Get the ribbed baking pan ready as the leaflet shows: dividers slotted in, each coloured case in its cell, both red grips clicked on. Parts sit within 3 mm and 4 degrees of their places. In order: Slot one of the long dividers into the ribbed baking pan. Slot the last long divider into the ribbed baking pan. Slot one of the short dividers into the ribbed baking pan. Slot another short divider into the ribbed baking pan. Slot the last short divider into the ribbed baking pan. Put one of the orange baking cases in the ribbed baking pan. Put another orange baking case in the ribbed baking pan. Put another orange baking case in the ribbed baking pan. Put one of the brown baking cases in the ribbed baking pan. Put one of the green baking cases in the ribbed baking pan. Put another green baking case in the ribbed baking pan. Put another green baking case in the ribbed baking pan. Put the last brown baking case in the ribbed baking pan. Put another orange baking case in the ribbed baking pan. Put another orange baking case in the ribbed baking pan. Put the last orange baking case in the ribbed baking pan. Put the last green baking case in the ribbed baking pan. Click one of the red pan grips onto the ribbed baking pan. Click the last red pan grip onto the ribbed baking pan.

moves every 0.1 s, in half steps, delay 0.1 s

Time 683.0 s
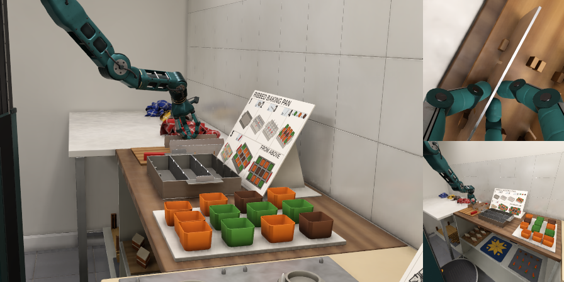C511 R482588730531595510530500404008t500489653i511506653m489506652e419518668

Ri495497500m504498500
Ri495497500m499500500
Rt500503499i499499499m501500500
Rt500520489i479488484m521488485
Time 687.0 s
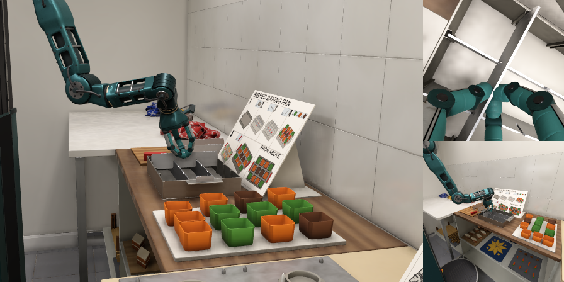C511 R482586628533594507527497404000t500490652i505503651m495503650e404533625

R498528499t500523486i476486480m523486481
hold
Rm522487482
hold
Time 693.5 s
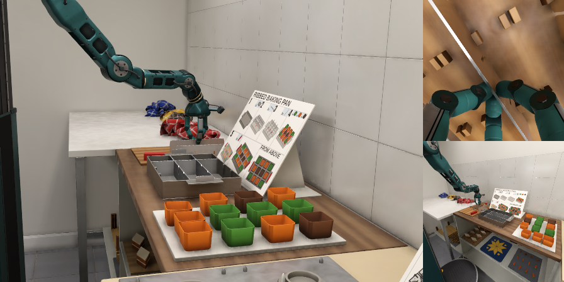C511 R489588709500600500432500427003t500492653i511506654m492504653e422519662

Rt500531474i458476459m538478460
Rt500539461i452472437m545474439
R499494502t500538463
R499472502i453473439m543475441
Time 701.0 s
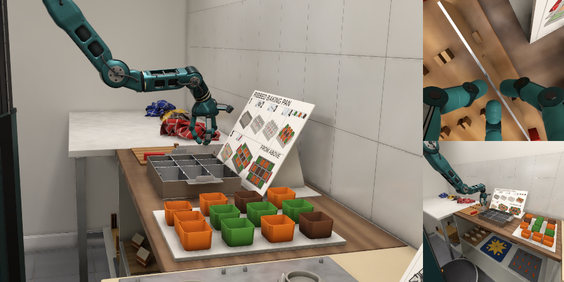C511 R497585685500600500433500426017t500483653i515509652m485509652e422522650

R500510500
hold
hold
Rt500503500i498499500m502499500
Rt500505500i496498500m504497500
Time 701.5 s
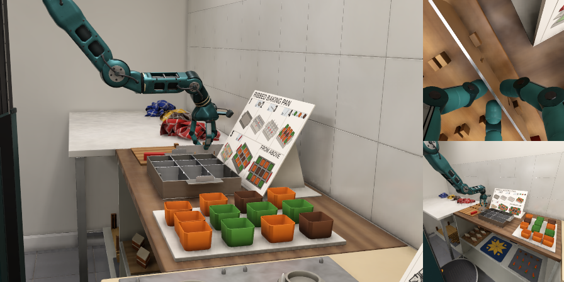C511 R497588685501600500433500426017t500483653i515509652m485509652e423522650

Rt500505500
Rt500505500i496498500m505497500
Rt500505500i496498500m505497500
Rt500506500i496498500m505497500
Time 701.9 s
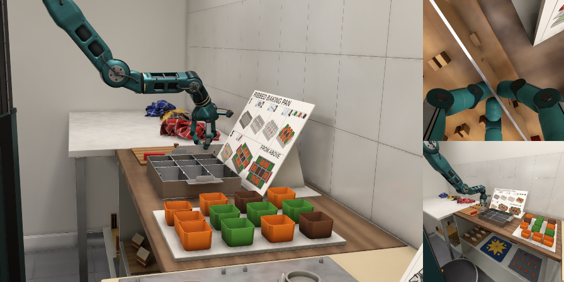C511 R497588685501600500433500426007t500489653i511506653m490506653e423522650

Rt500500499i500500499m505497500
Rt500509495i488493493m511493493
Rt500526482i467481472m531482472
Rt500538467i455474448m542476447
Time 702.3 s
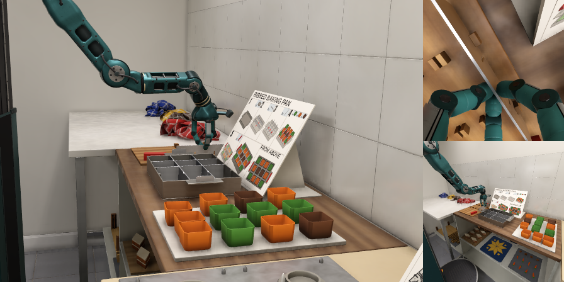C511 R497588685501600500433500426001t500493652i510506652m494503653e423522650

R500494500t500540462i454474441m543475440
R500470500
R500444500t500538464i455474442
R500422500m543475441
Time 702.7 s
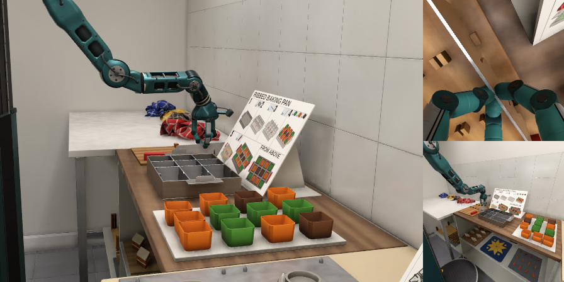C511 R497584685501600500433501426000t500495650i509505651m495503651e422523650

R498412495
R490406478
R478408454
R461426423501502503500
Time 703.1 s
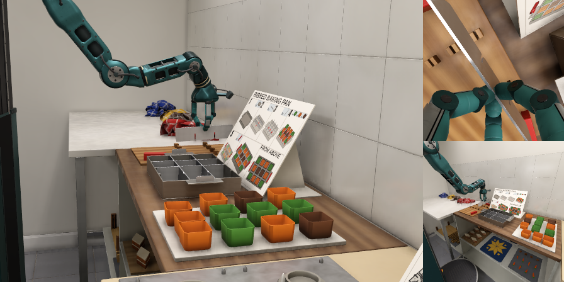C511 R496569683501600500433501426000t500495650i509505651m495503651e422523649

R449448399
R442474385
R442490380
R448500376
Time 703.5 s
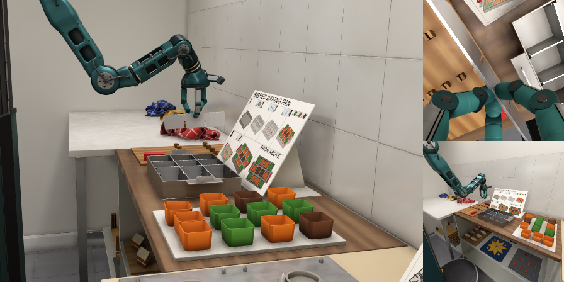C511 R485557662501600501432501427000t500495650i509505651m495503651e413530638

R457502374497502501500
R476504371
R497504368
R520502370
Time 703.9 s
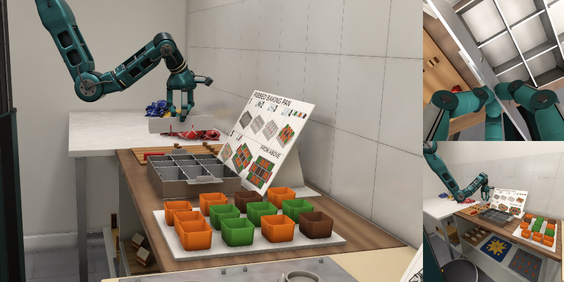C511 R478557636501600500431501427000t500495650i509505651m495503651e408532628

R536502372499502502500
R547514377
R553526383
R550546397
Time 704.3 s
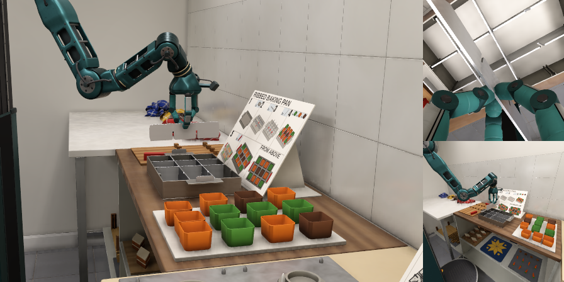C511 R485559610500600501431500428000t500495650i509505651m495503651e417526616

R540562415
R525564445
R513554475
R505532493
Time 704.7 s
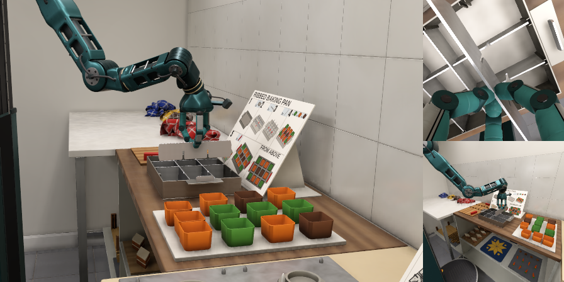C511 R492569595499600501431500428000t500495650i509505651m495503651e421522610

hold
hold
R499500502
hold
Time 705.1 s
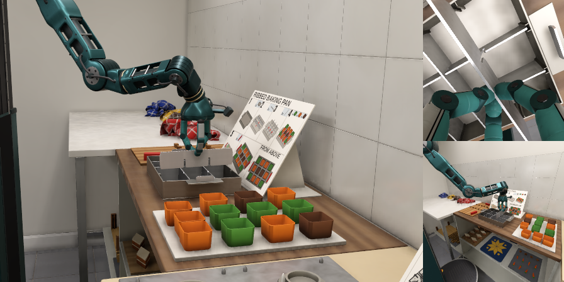C511 R492573594500600500431500428000t500495650i509505651m495503651e421521610

hold
R500522500500502500500t500535470i458475451m540477450
R499544502t500531476i461478460m537479459
R499556502t500527480i465480468m533481467
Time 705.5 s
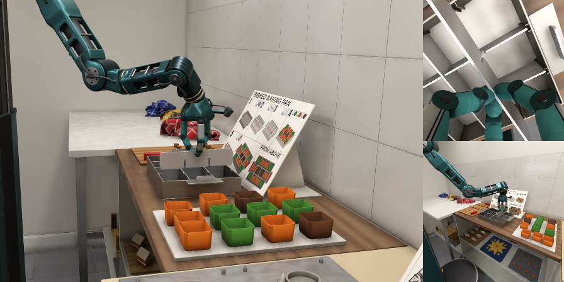C511 R492576594500600500430500429000t500495650i509505651m495503651e421522610

R502554501498500499500t500525483i468481472m531482471
R500552500t500523484i469482474m529483473
R500544500t500522485i471483476m527484475
R500526500t500521486i472484477m526485477
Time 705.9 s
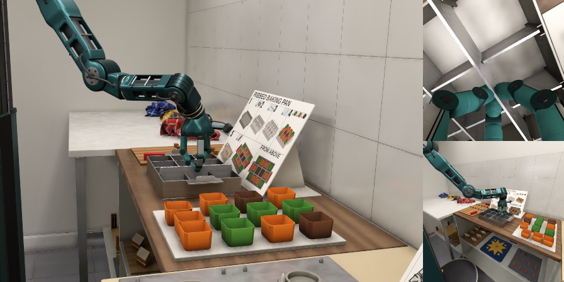C511 R492588594500600499430499429000t500494651i509505652m495503652e421521610

Rt500521487i473484479m526485478
R500500500t500520487m525485479
hold
Rt500519488i474485480m524486480
Rt500513492i481489486m517490486
Rt500500498i494497496m503498496
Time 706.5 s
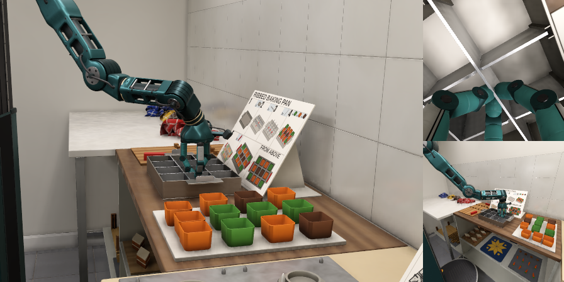C511 R492590594500600499430500429000t500494651i509505652m494503652e421521610

Rt500490501i504502500m492504500
Rt500490501i505503500m491505501
Rt500490502i505503501m492505502
Rt500496501
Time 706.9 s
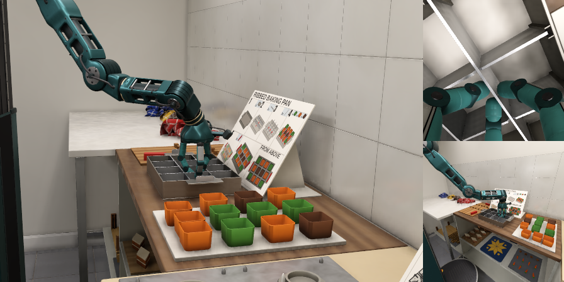C511 R492590594500600499430499429015t500484652i514508652m487508652e421521610

Rt500499500i501501500m499501500
R500496500t500501500
R500470500
R503444499501496498500
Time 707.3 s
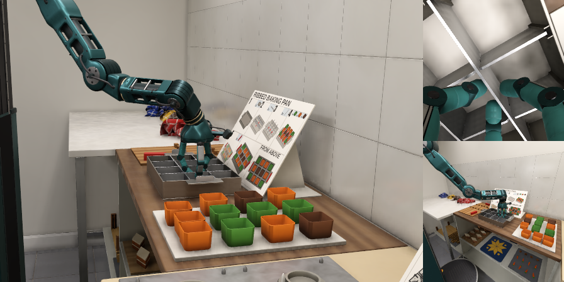C511 R492588594500600499430499429017t500483652i515509652m485508652e421522610

R511434489499476491500
R519442480497452486500
R525456467497434481500
R523472462495426481500
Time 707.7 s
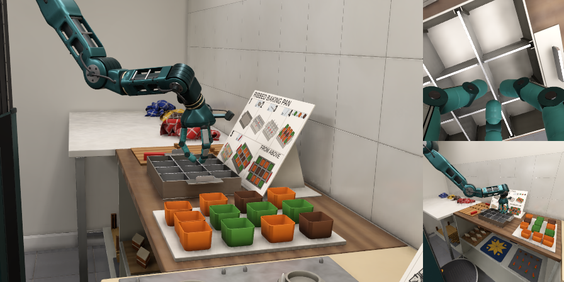C511 R496576590509600499454503411017t500483653i515509652m485508652e424518606

R517482459491422481500
R511488459488422482500
R504490458484424482500
R500492459481424483500
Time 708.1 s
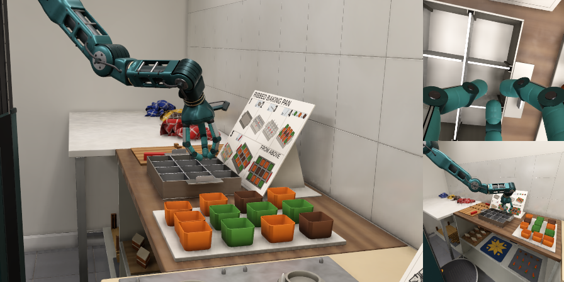C511 R499573582523597500507498400017t500483653i515509652m485508652e431508598

R498494458475424487500
R494496456472426490500
R493496456467426495500
R488496456465426501500
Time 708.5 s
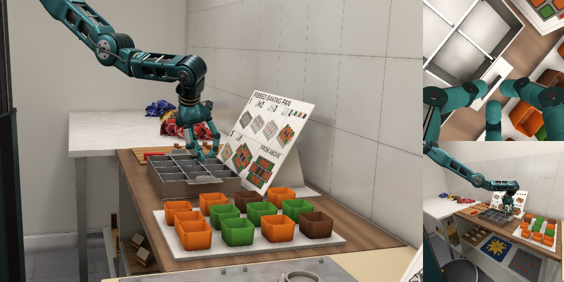C511 R498572572531595496556478420017t500483653i515509652m485508652e435502595

R488492456465428507500
R484490454465430511500
R483482452464430518500
R483474452465430522500
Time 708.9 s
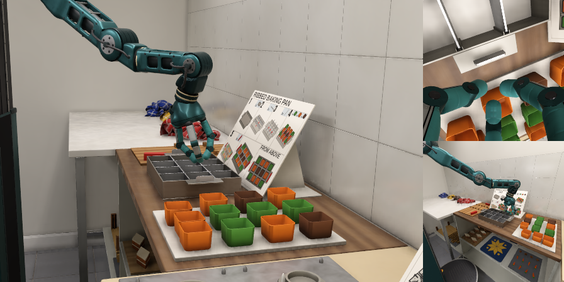C511 R495570564530595489585469458017t500483653i515509652m485508652e437499596

R484466450465430527500
R485460448466432529500
R488454445469432533500
R489450443471432533500
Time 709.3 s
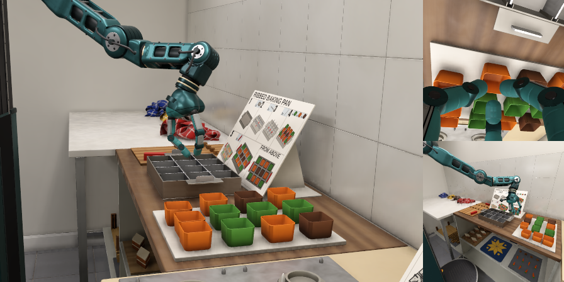C511 R491562551518596478598486517017t500483653i515509652m485508652e440496598

R491448438472432536500
R496450433474434537500
R502450427476432536500
R505450422479430535500
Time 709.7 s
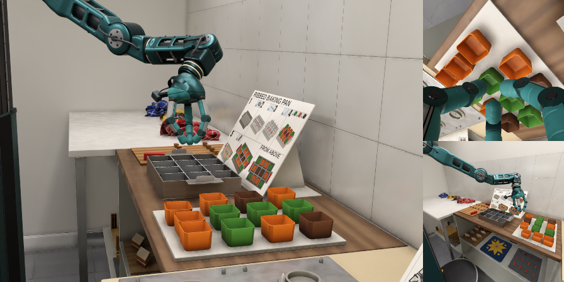C511 R490551537507594467578516561017t500483653i515509652m485508652e441494598

R506452418482430534500
R508454412484428532500
R510456409486426529500
R510456404488426528500
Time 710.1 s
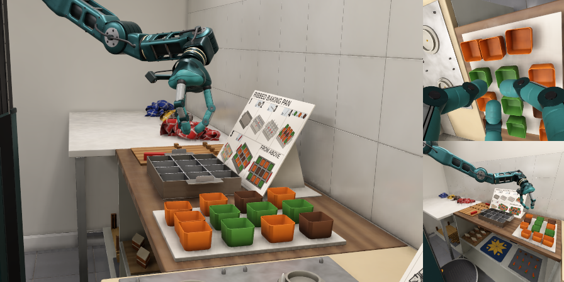C511 R491543522504592460539536585017t500483653i515509652m485508652e440494595

R507460405493426523500
R507460410494430519500
R503470425496444514500
R503476447499460508500
